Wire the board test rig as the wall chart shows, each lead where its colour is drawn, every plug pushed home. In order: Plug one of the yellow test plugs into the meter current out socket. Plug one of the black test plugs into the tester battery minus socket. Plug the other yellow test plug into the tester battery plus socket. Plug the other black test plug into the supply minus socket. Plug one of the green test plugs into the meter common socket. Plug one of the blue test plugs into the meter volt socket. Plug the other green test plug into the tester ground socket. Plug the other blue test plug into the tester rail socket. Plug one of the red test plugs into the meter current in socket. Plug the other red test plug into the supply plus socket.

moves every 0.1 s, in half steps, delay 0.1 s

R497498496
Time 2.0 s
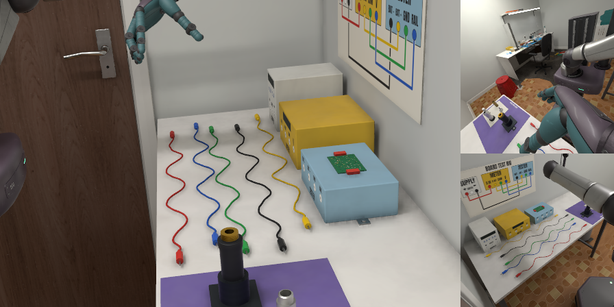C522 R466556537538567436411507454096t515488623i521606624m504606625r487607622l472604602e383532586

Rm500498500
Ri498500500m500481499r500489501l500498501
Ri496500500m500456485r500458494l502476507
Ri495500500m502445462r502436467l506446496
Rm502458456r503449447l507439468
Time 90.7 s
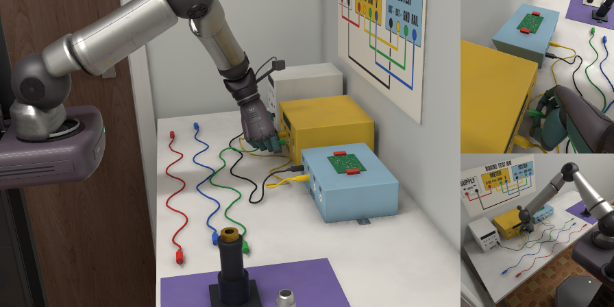C522 R519641609538583540506541409002t517534606i519558607m506545563r490543556l478542551e477535547

Ri501493497
Rt502506497i501492496m500500499
Rt502507497
R506498501t503514493i503485491m500500501r500500501l500500501
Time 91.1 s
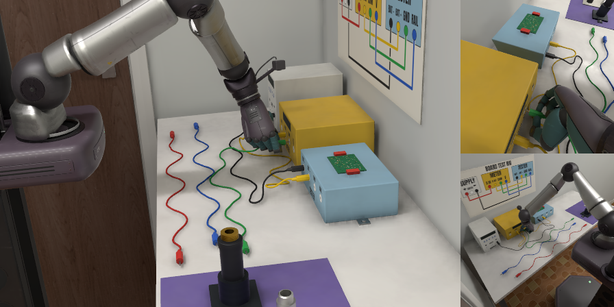C522 R519641609538583540506541409002t518534606i518558607m506545563r490543556l478542551e477535547

R514498502t504524485i506477483
R523498503t505527481i507475479
R528496506t505528480i507474479m500500499r500500499
R530494506t505528480l500500499
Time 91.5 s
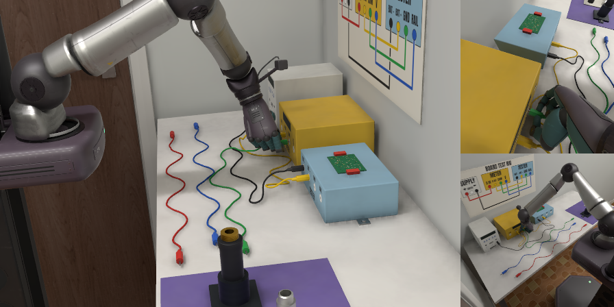C522 R521641610538583540506541409001t518535605i519557607m506545564r490543557l478542552e477536547

R535492509t505527481i507473478
R533494510t505527480
R529494508
R516496503501500498500
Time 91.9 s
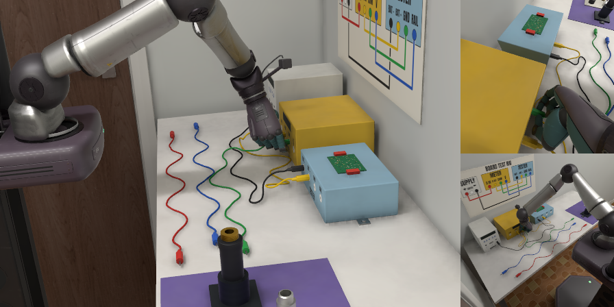C522 R523641611538584540505541409000t515538604i518559607m506545563r490543556l478542551e477537548

R500500496t508524482
R491502490
hold
hold
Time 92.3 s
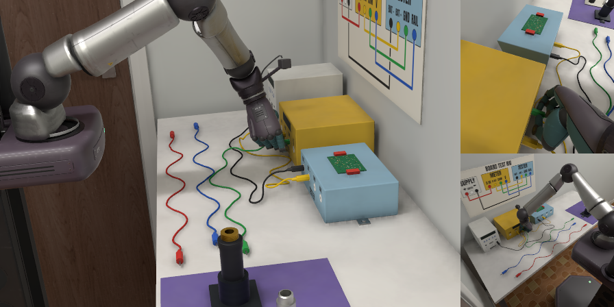C522 R523641611539583540505541409000t514538604i518560607m506545563r490543556l478542551e477536548

hold
R496500494
hold
Rt505520486i505477485
Rt502508496i502491496
Rt500499500i500501500
Rt500497500i499504500
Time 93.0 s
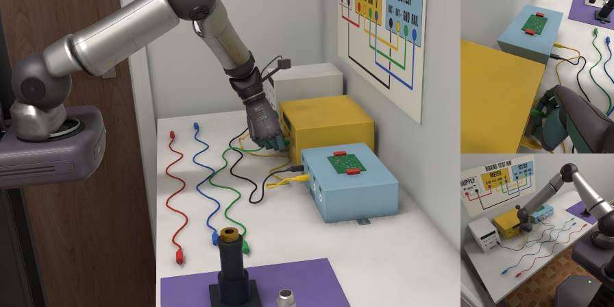C522 R523641610538583540506541409000t515537605i518558608m506545563r490543556l478542551e477536548

Rt500496500i499505500
Rt501492501i499507500m500499505r500500503l501498504
Rt501492502i499504500m500499506r500499504l500499503
Rt502494501m500500506r500498507l501498506
